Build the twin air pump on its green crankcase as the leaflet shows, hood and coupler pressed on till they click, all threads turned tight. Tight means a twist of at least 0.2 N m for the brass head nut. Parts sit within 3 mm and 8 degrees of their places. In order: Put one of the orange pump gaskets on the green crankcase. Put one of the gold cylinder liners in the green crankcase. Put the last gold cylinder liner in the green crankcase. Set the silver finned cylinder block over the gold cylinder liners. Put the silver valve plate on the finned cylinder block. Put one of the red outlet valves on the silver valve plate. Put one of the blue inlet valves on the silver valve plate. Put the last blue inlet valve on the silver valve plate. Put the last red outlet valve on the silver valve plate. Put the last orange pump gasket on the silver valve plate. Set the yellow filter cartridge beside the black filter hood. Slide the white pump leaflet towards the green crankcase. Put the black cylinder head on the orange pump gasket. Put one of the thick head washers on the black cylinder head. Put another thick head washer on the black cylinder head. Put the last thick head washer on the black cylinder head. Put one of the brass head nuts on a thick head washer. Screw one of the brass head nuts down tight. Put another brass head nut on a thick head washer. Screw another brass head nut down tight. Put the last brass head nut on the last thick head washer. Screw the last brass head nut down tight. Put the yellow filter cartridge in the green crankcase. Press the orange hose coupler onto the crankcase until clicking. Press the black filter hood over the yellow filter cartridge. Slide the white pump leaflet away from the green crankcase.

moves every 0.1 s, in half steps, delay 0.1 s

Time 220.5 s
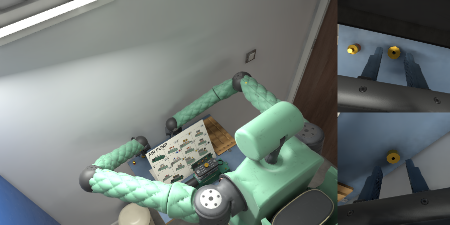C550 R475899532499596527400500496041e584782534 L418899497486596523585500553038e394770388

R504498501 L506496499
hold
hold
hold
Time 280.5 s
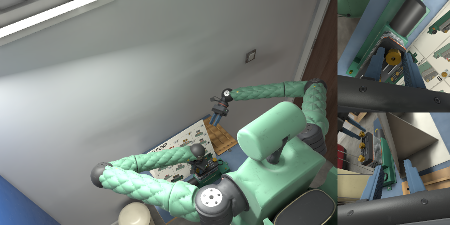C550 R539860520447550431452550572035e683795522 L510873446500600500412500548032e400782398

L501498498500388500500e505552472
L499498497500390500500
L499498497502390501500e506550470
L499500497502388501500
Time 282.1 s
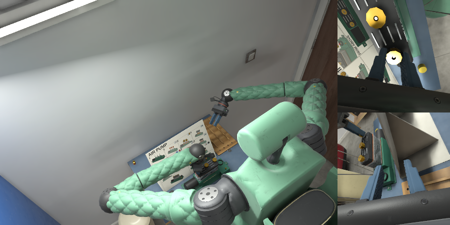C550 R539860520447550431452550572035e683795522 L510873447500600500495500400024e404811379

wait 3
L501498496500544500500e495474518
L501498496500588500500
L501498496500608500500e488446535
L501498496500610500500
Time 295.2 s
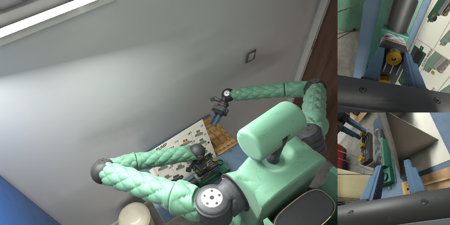C550 R539860520447550431452550572035e684795521 L510874446500600500431500572032e401780399

L499498497500388500500e501554467
L499500497502388501500
L499498497502390501500e504552469
L499500497500390500500
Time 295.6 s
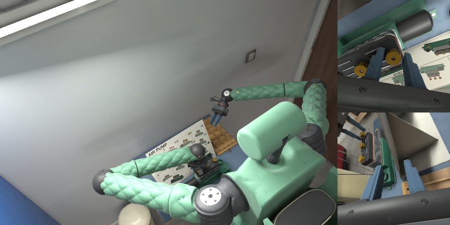C550 R539860520447550431452550572035e683795521 L510874447500600500400500501032e401791392

L499498497500388500500e506548470
L499500497500388500500
L499498497502390501500e510550471
L501500496502390501500
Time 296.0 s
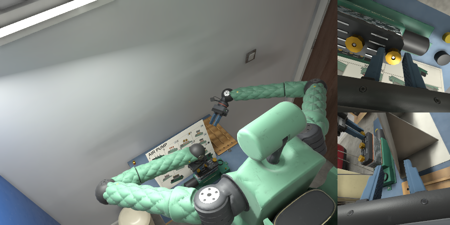C550 R539860520447550431452550572035e683795521 L510874447500600499438500422032e403805383

L499498497500388500500e513548473
L499498497500396500500
L499498497500432500500
hold
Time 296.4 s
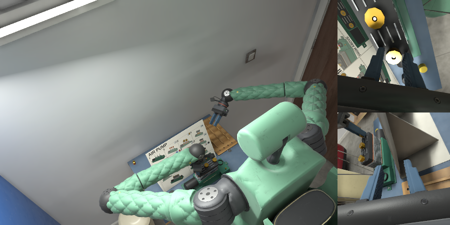C550 R539860520447550431452550572035e683795521 L510874447500600500502500400032e405813378

hold
L500498500502500501468
hold
hold
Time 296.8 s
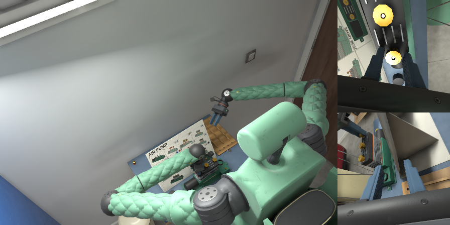C550 R539860520447550431452550572035e683795521 L510874447500600500513500401024e406815377

hold
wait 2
L499498497500546500500e492474516
L499498497500590500500
L499498497500608500500e485448533
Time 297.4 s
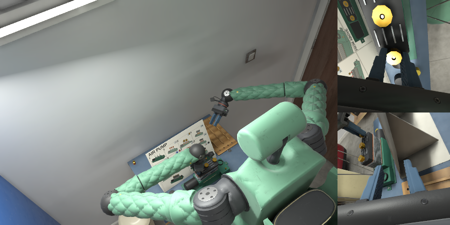C550 R539860520447550431452550572035e683795521 L510874447500600500501500400024e405813379

L501498496500612500500
L501498496500612500500e487444537
L501498496500610500500
L498498496500610500500e492446533
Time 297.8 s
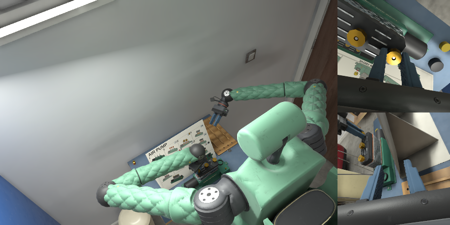C550 R539860520448550431452550572035e683795521 L510874447500600500429500430023e402802385

L498498496500610500500
L498498496500610500500e495442535
L499498497500610500500
L499498497500610500500e499444538
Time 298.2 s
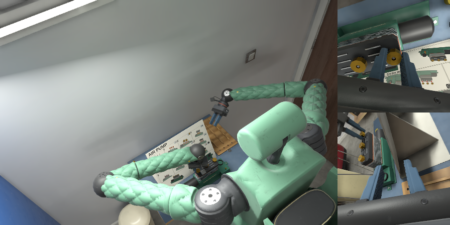C550 R539860520447550431452550572035e683795521 L510874447500600500400500503023e401791392

L499498497500612500500
L499498497500608500500e503442538
L499498497500610500500
L499498497500610500500e508442539
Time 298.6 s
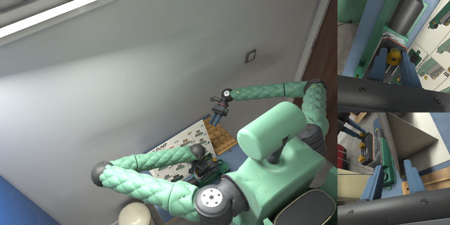C550 R539860520448550431452550572035e683795521 L510874447500600500433500574023e401779400

L499498497500612500500e510436543
L499498497500612500500
L499498497502610501500e514438541
L499498497502610501500
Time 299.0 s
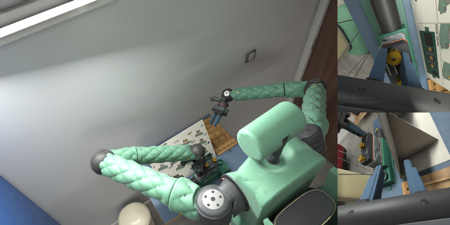C550 R539860520448550431452550572035e683795521 L510874447500600500507500600023e403767408

L501498496500610500500e521438543
L501498496500612500500e525434548
L501498496502610501500
L501498496502610501500e536430551
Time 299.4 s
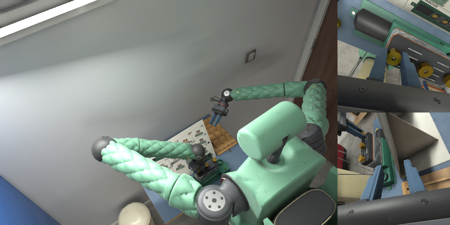C550 R539860520448550431452550572035e683795521 L510874447500600500577500564023e407754417

L501498496500610500500
L501498496500612500500
L501498496500612500500e554430553
L501498496500612500500
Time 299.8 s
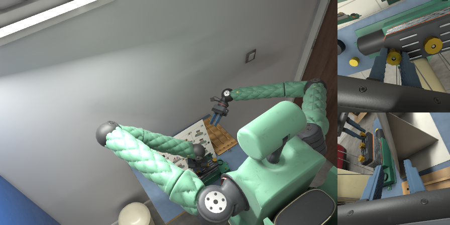C550 R539860520448550431452550572035e683795521 L510874447500600500599500489023e415740427

L501498496500604500500e567430555
L501498496500568500500
L501498496500526500510
L501498496500504500509
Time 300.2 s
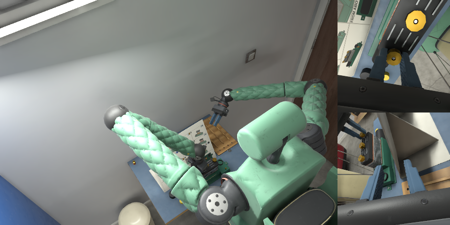C550 R539860520448550431452550572035e683795522 L510874447500600500570500429023e426726436

hold
hold
L499498497
hold
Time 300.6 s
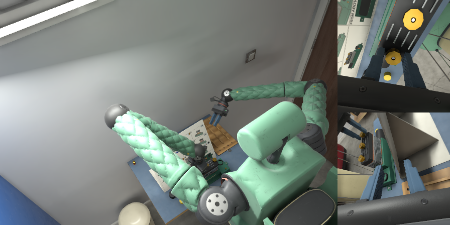C550 R539860520448550431452550572035e683795522 L510874446500600500569500427032e427726437

hold
hold
hold
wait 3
L499500494
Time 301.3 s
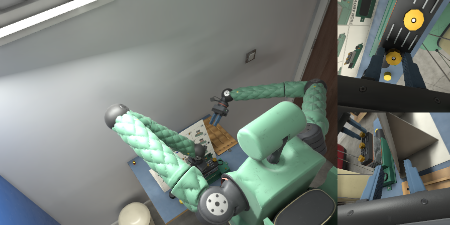C550 R539860520447550431452550572035e684795521 L510874447500600500569500428032e427726437

hold
L501498496
hold
L499498497500492500500
L499498497500456500500
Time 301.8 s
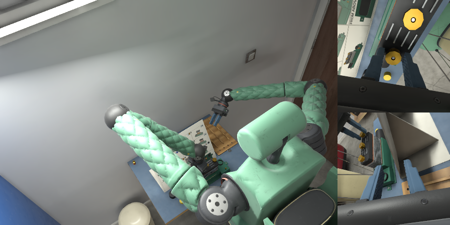C550 R539860520447550431452550572035e684795522 L510874446500600500569500428032e426726436

L499498497500418500500
L499500494502398501500e444568455
L498500496502394501500
L499498497500394500500e457566457
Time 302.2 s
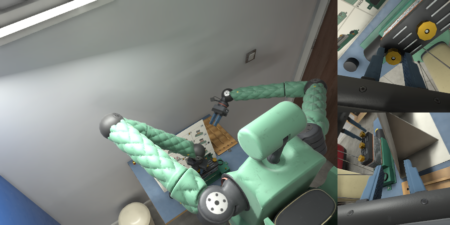C550 R539860520447550431452550572035e683795522 L510874446500600499595500469032e418736429

L501498498501394498500
L501498498501392498500e464568454
L501500496500394500500
L499498497500396500500e475562459
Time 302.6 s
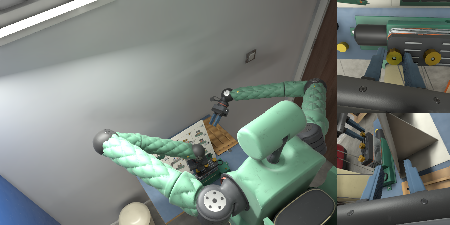C550 R539860520447550431452550572035e683795521 L510874446500600500590500545032e409750419

L501500496500392500500
L499498497500392500500e479560459
L499496497502396501500
L499498497502394501500e487556465
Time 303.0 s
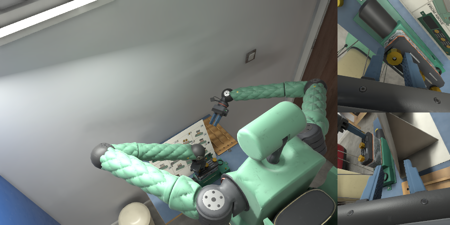C550 R539860520447550431452550572035e684795521 L510874446500600499533501594032e404763410

L499500497500394500500
L501500498501396498500e491558463
L499500497502394501500
L499498497502396501500e497552469
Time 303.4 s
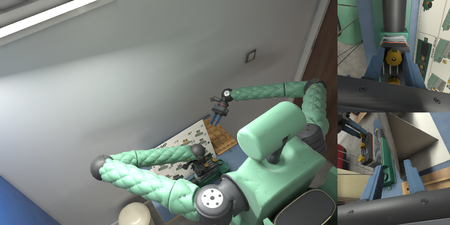C550 R539860520447550431452550572035e684795521 L510874446500600499458501591032e401776402

L501498496500392500500
L501498496500392500500e498550467
L499500497500396500500
L498498499502394501500e502552468
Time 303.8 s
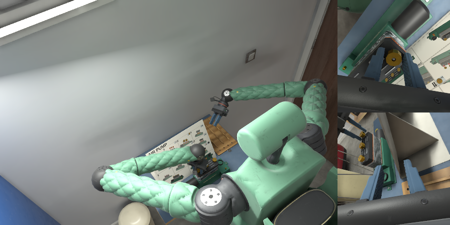C550 R539860520447550431452550572035e684795521 L510874446500600499407500536032e401787395

L499498497502394501500e504552469
L501498496500394500500e506548473
L499500497500394500500
L499498497500392500500e510548471
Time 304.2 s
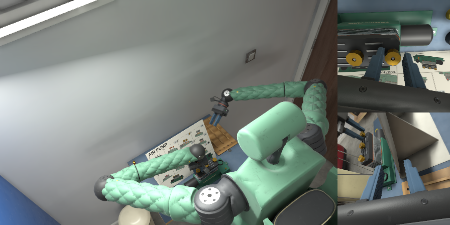C550 R539860520447550431452550572035e684795521 L510874446500600500408500461032e401798388

L499498497502400501500
L499498497502438501500
hold
hold
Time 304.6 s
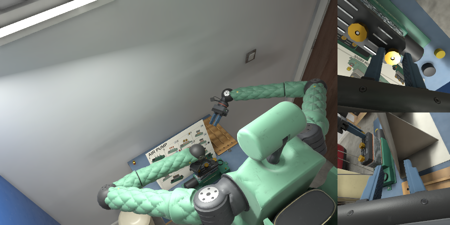C550 R539860520447550431452550572035e683795521 L510874446500600500451500413032e403807382

L501498498500500500468
hold
L499498497
hold
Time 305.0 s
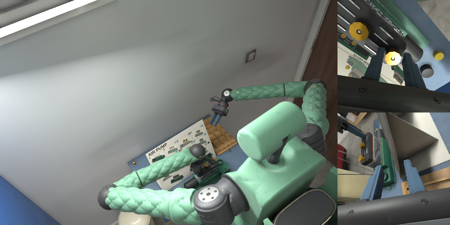C550 R539860520447550431452550572035e683795521 L510874447500600500453500412025e403807382

hold
hold
L499498494500544500500e493474517
L499498494500590500500
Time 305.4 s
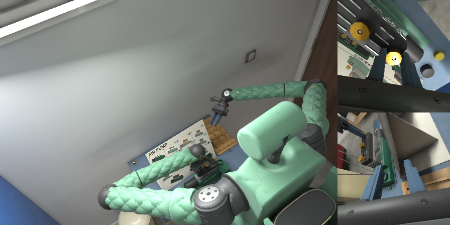C550 R539860520447550431452550572035e683795521 L510874447500600500451500413024e403807382

L499498494500612500500e488444535
L499498494500612500500
L499498494500610500500e491444535
L499498494500612500500
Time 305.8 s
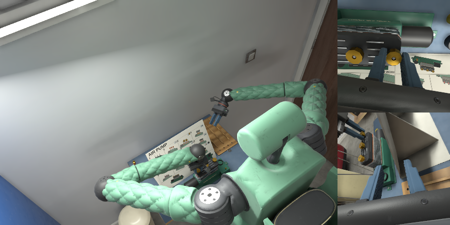C550 R539860520448550431452550572035e683795521 L510874447500600500404500472024e401798388

L499498494500612500500e497444537
L499498494500610500500
L499498494500612500500e500440539
L499498494500612500500
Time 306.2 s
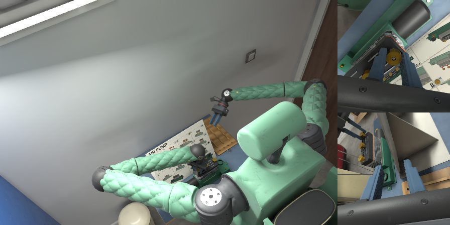C550 R539860520448550431452550572035e683795521 L510874447500600500413500549024e401786395

L499498494500614500500e505438539
L499498494500612500500
L499498494500610500500e509438540
L499498494500610500500
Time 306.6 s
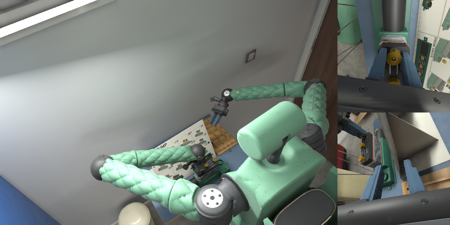C550 R539860520447550431452550572035e683795521 L510874447500600500475500597024e401774403

L499498494500610500500e516434544
L499498494500610500500
L499498494500612500500
L499498494500610500500e528434548
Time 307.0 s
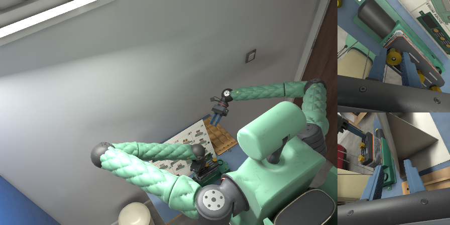C550 R539860520448550431452550572035e684795521 L510874447500600500552500585024e404761412

L499498494502612501500
L499498494502614501500
L499498494500610500500e539428550
L498498496500604500500
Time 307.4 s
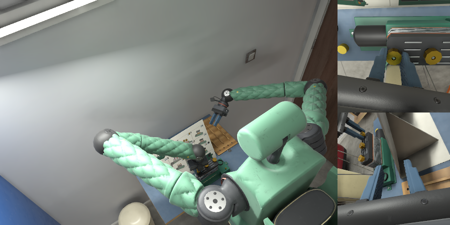C550 R539860520448550431452550572035e683795521 L510875446500600500598500522023e410749421

L499498497499566502500
L499498497499528502500
hold
hold
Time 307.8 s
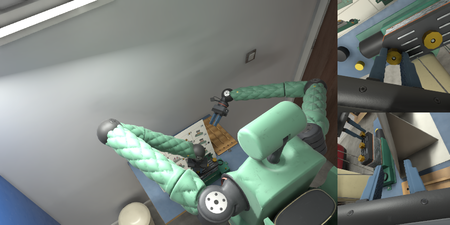C550 R539860520448550431452550572035e683795522 L510875446500600499599500485023e415739427

L499498497500504500512
hold
hold
hold
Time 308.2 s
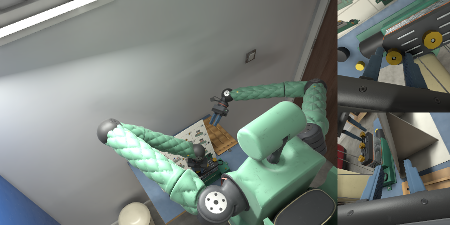C550 R539860520447550431452550572035e683795521 L510874446500600499599500484035e416739427

L501496496
L501486496e493496493
L499474494e485502480
L494466491503496499500e469512460
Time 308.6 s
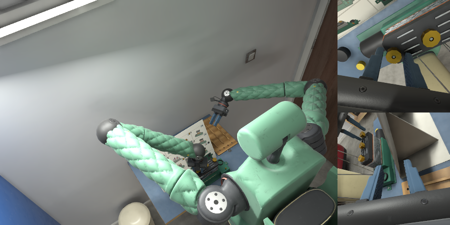C550 R539860520447550431452550572035e683795521 L510873446500600499599500483035e415739427

L488464482504490501500e454524443
L478476471506480499500e444550422
L471492464507472500503e439568408
Re487506505 L463504458509468501500e441578398
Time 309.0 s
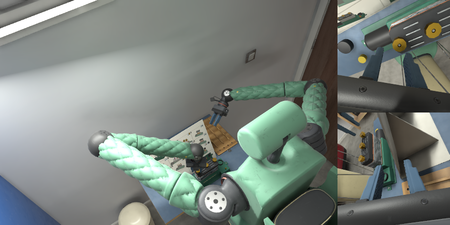C550 R539860520447550431452550572035e683795521 L507867443500600502600500493035e406744415

L462508455509466501504e446580391
L463510458509464501500e456580391
L466518458511464502500e464576396
L466520460511464502500e477558412
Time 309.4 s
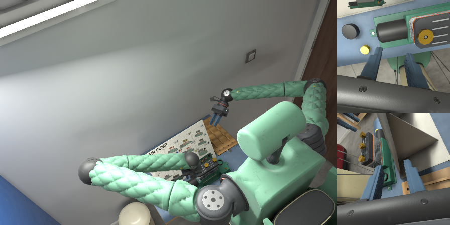C550 R539860520447550431452550572035e683795522 L499869434498600508598501518039e395761392

L468526462509464504500e483546428
L470532465508466506500
L472536467508466506500
L471538468508464506500
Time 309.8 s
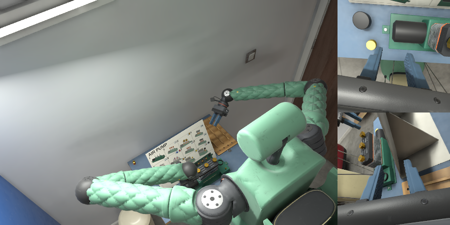C550 R539860520447550431452550572035e684795522 L493875427492599514590502543039e391772376

L471540468508464506500
L472540467509466504500
L472542467509466504500
L474542468507466504500
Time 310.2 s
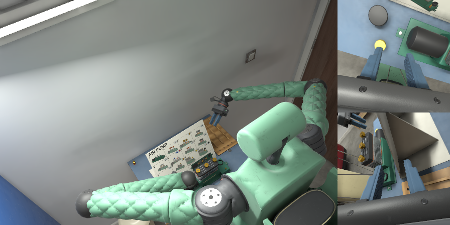C550 R539860520448550431452550572035e683795522 L487884420485597517576501565039e390781364

L477542473507472504500
L483546479505480503500e506526484
L490544486503488502500e506520499
L496534495502494501500
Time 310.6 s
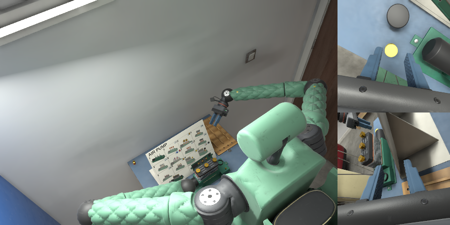C550 R539860520447550431452550572035e683795522 L482894416479596517563500578039e391789357

L499522497
L501510498
hold
hold
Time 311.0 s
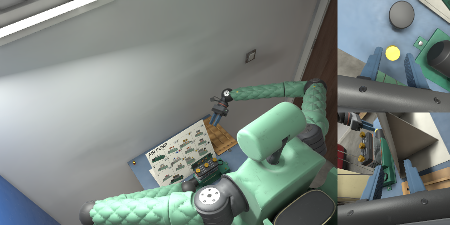C550 R539860520448550431452550572035e683795522 L482898416478596517561500579039e392792357

hold
hold
hold
L500498500
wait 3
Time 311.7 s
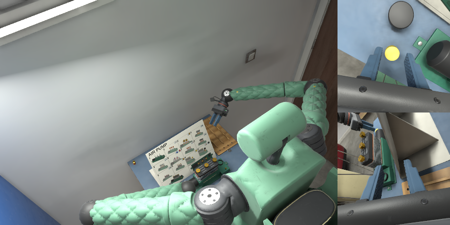C550 R539860520448550431452550572035e683795522 L482898416478596517561500579039e392792357

L501512496
L501526496
L501528496
L501520496
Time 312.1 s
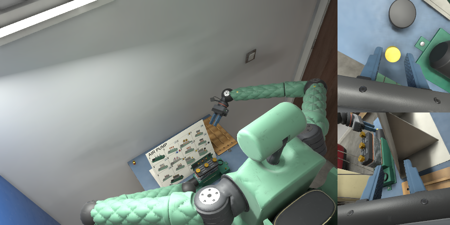C550 R539860520448550431452550572035e683795522 L482903416478596517561500579039e393794358

L499514497
L499514497
L501508498
hold
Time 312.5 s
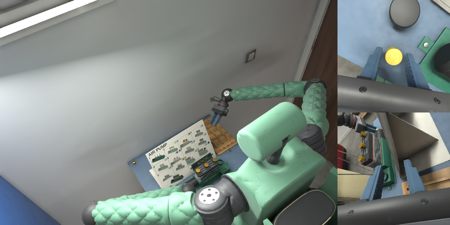C550 R539860520448550431452550572035e683795522 L482906415478596517561500579039e393796358

hold
L499498497500500500497
L499498497500500500496
L499498497500500500497
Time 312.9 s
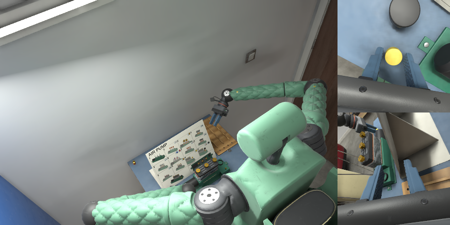C550 R539860520448550431452550572035e683795522 L482906415478596517561500579035e393796358

hold
L501498498500500500497
hold
L499498497500500500497
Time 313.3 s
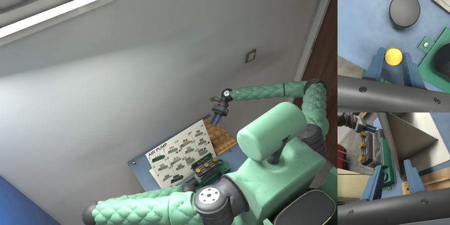C550 R539860520448550431452550572035e683795522 L482906416478596517561500579030e393796358

hold
L499498497500500500497
hold
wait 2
L501484498
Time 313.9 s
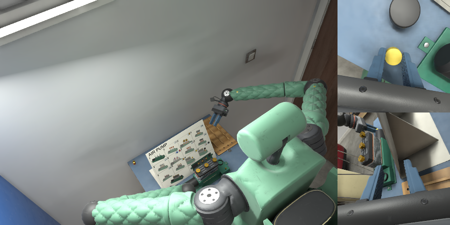C550 R539860520448550431452550572035e683795522 L482905415478596517561500579027e393795358

L501468498
L504454501500496500500
L510444507500492500500e496478517
L526434522500484500500e500488539
